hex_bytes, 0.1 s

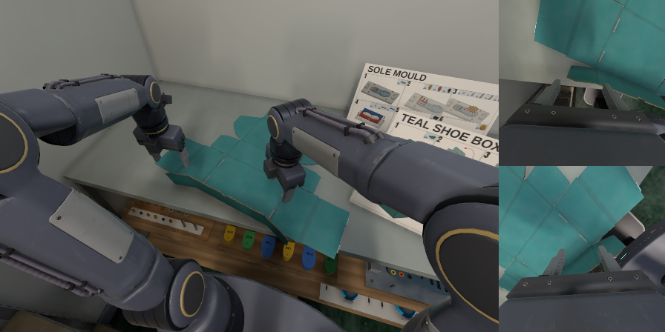R 81 483 328, 2 100 4, 34 3 -94, 64. L -224 486 424, 3 100 4, 97 -2 -23, 82. Base. Head 23 50. Camera 630, 0 77 64, 100 0 0

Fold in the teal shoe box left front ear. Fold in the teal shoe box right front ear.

7EC89481183B8419646BB7F17D08187F68485FD6AA800800800800800
